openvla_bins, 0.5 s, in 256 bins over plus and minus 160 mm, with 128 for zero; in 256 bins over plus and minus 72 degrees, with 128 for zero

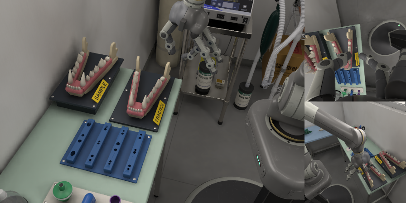R 85 -158 964, -15 64 76, 89 42 -18, 22, tips 0 -23 176, 30 125 157, 0 21 178, -30 125 157. Base. Camera 746, 5 -72 -70

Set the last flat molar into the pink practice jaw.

148 135 120 137 120 137 36 128 128 128 128 128 128 128 128 128 128 128 128 128 128 128
